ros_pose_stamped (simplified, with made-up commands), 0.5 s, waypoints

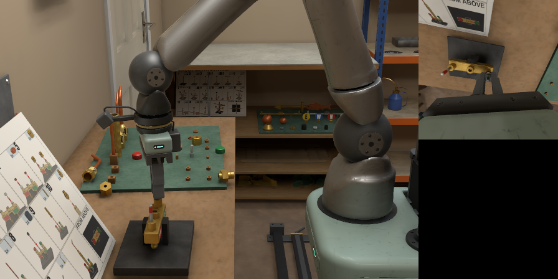R 443 137 106, 0 0 -100, 27 -96 0, 13. Base. Camera 291 1065 549, 5 -94 -35, -100 -5 -2
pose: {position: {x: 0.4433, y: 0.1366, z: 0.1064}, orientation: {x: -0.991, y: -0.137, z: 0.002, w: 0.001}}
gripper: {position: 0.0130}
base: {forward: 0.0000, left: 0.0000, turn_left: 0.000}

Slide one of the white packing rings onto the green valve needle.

pose: {position: {x: 0.4442, y: 0.1363, z: 0.1022}, orientation: {x: -0.991, y: -0.137, z: 0.000, w: 0.003}}
gripper: {position: 0.0230}
